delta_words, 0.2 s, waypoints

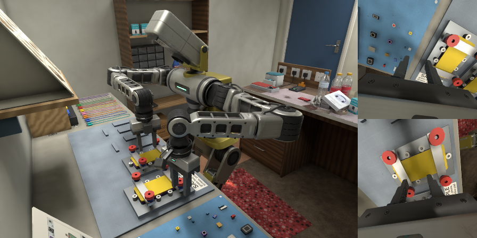R -142 473 784, 0 100 0, 92 0 39, 47. L -9 460 524, 0 100 -1, -67 0 74, 41. Base. Camera 1425, -1 42 91, 100 3 0

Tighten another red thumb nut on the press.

R left 8 near 27 ccw 28 L right 0 B500500500
